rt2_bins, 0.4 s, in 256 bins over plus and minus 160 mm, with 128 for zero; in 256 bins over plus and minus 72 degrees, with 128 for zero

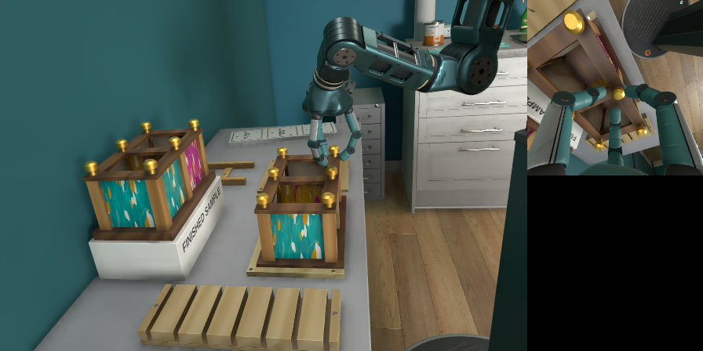R 185 325 185, -1 0 -100, -100 3 1, 34, tips 0 -25 152, 22 13 152, -23 13 152. Base. Camera -560 735 525, 86 -30 -40, -37 -92 -11

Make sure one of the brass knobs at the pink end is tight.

0 173 100 129 128 129 175 193 128 128 128 127 128 128 127 128 128 128 128 128
